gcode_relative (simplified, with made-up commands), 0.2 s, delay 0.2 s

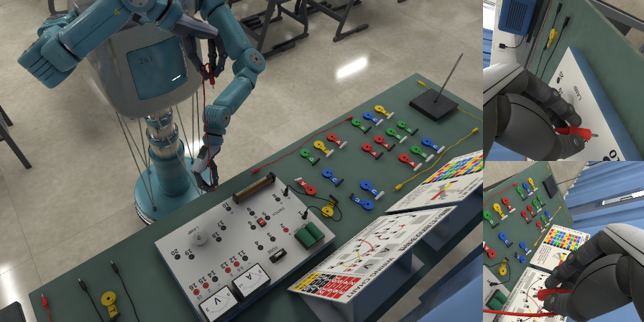R 534 -38 544, 45 -4 -89, 8 100 0, 4, tips 15 34 125, 24 53 126, 6 54 125. L 537 -65 124, 45 8 -89, -17 98 0, 9, tips 15 -33 124, 24 -55 126, 6 -58 125. Base. Camera 1113 -382 1026, -51 39 -77, 59 81 1

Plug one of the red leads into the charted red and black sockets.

T1 G91 G1 X0.0 Y0.0 Z0.0 A0.0 B0.0 C0.0 S0.0
T2 G91 G1 X0.0 Y0.0 Z0.0 A0.0 B0.0 C0.0 S0.0
T2 M100 (thumb) -0.1 -7.8 -1.6
T2 M100 (index) 0.3 4.3 -0.8
T2 M100 (middle) 0.0 -1.9 -1.6
